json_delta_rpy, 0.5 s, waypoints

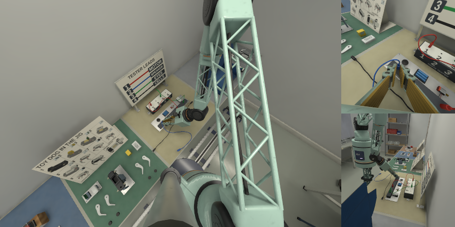R 222 491 67, -39 53 -75, 82 57 -2, 11. Base. Head 42 66. Camera 24 249 940, 30 27 -91, 67 -74 0

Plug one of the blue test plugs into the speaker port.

{"arm": {"position": {"x": 0.0, "y": 0.0, "z": -8.9}, "rotation": {"roll": -0.4, "pitch": -0.2, "yaw": 0.0}, "grip": 0.00}, "base": {"forward": -0.4, "left": 0.0, "turn_left": 0.0}, "head": {"pan": -0.1, "tilt": -0.2}}
